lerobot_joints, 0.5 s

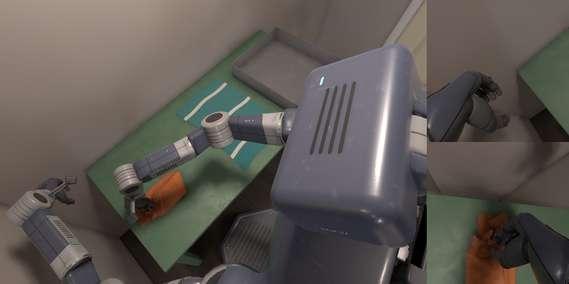R joints -19 66 -66 46 53 -78 16, 481 153 855, -30 -31 -90, 64 64 -43, 6, tips 15 37 123, 21 57 126, 5 60 125, -14 63 123, -29 62 111. L joints 33 73 -65 45 67 -58 -10, 711 281 943, 0 0 -100, -96 28 0, 39, tips 15 -20 125, 21 -74 125, 4 -73 125, -13 -74 121, -28 -76 109. Torso joints 593. Base. Camera 109 167 1707, 32 -36 -87, -84 -54 -8
{"right_j1.pos": -19.2, "right_j2.pos": 66.5, "right_j3.pos": -66.4, "right_j4.pos": 46.1, "right_j5.pos": 53.4, "right_j6.pos": -77.9, "right_j7.pos": 15.8, "right_grip.pos": 6, "right_thumb_x.pos": 14.8, "right_thumb_y.pos": 37.3, "right_thumb_z.pos": 123.4, "right_index_x.pos": 21.1, "right_index_y.pos": 57.4, "right_index_z.pos": 126.1, "right_middle_x.pos": 4.7, "right_middle_y.pos": 59.5, "right_middle_z.pos": 125.0, "right_ring_x.pos": -13.5, "right_ring_y.pos": 63.2, "right_ring_z.pos": 123.2, "right_little_x.pos": -29.0, "right_little_y.pos": 62.4, "right_little_z.pos": 110.6, "left_j1.pos": 33.0, "left_j2.pos": 73.3, "left_j3.pos": -65.3, "left_j4.pos": 45.3, "left_j5.pos": 66.8, "left_j6.pos": -58.1, "left_j7.pos": -10.4, "left_grip.pos": 40, "left_thumb_x.pos": 15.2, "left_thumb_y.pos": -19.9, "left_thumb_z.pos": 124.8, "left_index_x.pos": 21.3, "left_index_y.pos": -73.5, "left_index_z.pos": 125.5, "left_middle_x.pos": 3.6, "left_middle_y.pos": -73.4, "left_middle_z.pos": 125.3, "left_ring_x.pos": -12.6, "left_ring_y.pos": -73.9, "left_ring_z.pos": 121.4, "left_little_x.pos": -28.0, "left_little_y.pos": -75.9, "left_little_z.pos": 109.4, "t1.pos": 592.5, "forward.pos": 0.0, "left.pos": 0.0, "turn_left.pos": 0.0}

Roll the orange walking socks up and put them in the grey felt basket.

{"right_j1.pos": -19.5, "right_j2.pos": 67.5, "right_j3.pos": -67.3, "right_j4.pos": 45.3, "right_j5.pos": 54.6, "right_j6.pos": -77.6, "right_j7.pos": 15.7, "right_grip.pos": 36, "right_thumb_x.pos": 15.0, "right_thumb_y.pos": 22.0, "right_thumb_z.pos": 124.5, "right_index_x.pos": 20.8, "right_index_y.pos": 72.1, "right_index_z.pos": 125.2, "right_middle_x.pos": 3.7, "right_middle_y.pos": 72.3, "right_middle_z.pos": 125.1, "right_ring_x.pos": -12.4, "right_ring_y.pos": 71.5, "right_ring_z.pos": 121.1, "right_little_x.pos": -27.5, "right_little_y.pos": 73.2, "right_little_z.pos": 109.2, "left_j1.pos": 33.0, "left_j2.pos": 73.2, "left_j3.pos": -65.4, "left_j4.pos": 45.2, "left_j5.pos": 66.8, "left_j6.pos": -58.1, "left_j7.pos": -10.4, "left_grip.pos": 40, "left_thumb_x.pos": 15.3, "left_thumb_y.pos": -19.9, "left_thumb_z.pos": 124.8, "left_index_x.pos": 21.3, "left_index_y.pos": -73.3, "left_index_z.pos": 125.1, "left_middle_x.pos": 3.6, "left_middle_y.pos": -73.3, "left_middle_z.pos": 124.8, "left_ring_x.pos": -12.5, "left_ring_y.pos": -73.9, "left_ring_z.pos": 121.4, "left_little_x.pos": -27.9, "left_little_y.pos": -76.1, "left_little_z.pos": 109.4, "t1.pos": 593.1, "forward.pos": -0.1, "left.pos": 0.0, "turn_left.pos": 0.0}
